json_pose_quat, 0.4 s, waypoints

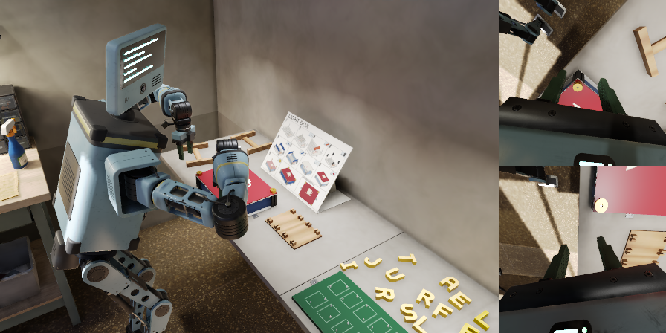R 348 -277 1021, 1 1 -100, 96 27 1, 48. L 350 117 1022, 0 0 -100, 86 51 0, 55. Base. Camera -192 -1281 1842, 46 73 -51, 85 -53 1
{"right": {"position": [0.348, -0.277, 1.021], "rotation": [0.000, 0.603, 0.798, 0.004], "gripper": 0.048}, "left": {"position": [0.350, 0.117, 1.022], "rotation": [0.003, 0.496, 0.868, -0.001], "gripper": 0.055}, "base": [0.000, 0.000, 0.000]}

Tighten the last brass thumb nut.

{"right": {"position": [0.333, -0.301, 1.044], "rotation": [-0.002, 0.559, 0.829, -0.001], "gripper": 0.060}, "left": {"position": [0.335, 0.141, 1.046], "rotation": [-0.003, 0.445, 0.896, -0.002], "gripper": 0.060}}
